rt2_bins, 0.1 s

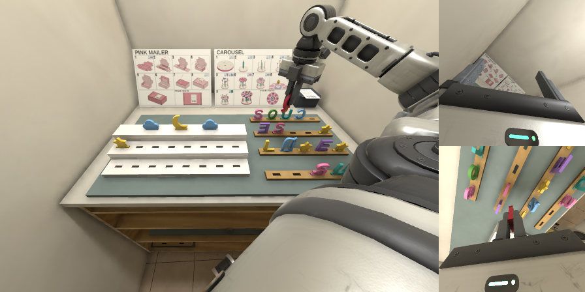R 331 -538 197, 0 0 -100, -100 -5 0, 9. L 458 83 763, 83 -53 -14, -38 -74 56, 110. Base. Head -38 44. Camera 105 -51 435, 57 -44 -69, -62 -79 0

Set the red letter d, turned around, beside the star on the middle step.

0 138 148 129 127 128 154 255 128 128 128 128 128 128 0 128 128 128 128 128
